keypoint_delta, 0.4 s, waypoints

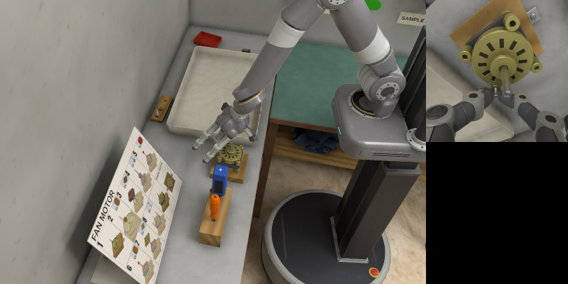R 76 1136 1046, -23 96 18, -75 -5 -66, 5, tips 0 -17 176, 30 110 168, 0 12 178, -30 110 168. Camera 1255, 2 74 67, 100 -3 0

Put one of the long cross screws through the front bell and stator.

R499506501498500494506500501t500502499i500500500m500496499r500500500
